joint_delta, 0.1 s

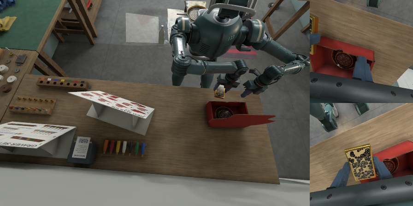R joints 106 6 -93 104 -80 87 -71, 353 53 131, 8 -2 -100, 21 98 0, 57. L joints 79 58 -66 126 89 -95 67, 387 195 127, 14 -14 -98, 0 99 -14, 0. Torso joints 302. Base. Camera 770 -374 906, -38 1 -93, -2 100 2

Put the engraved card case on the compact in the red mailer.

R501501501501500500501490 L500500500501500500501500 B501519500
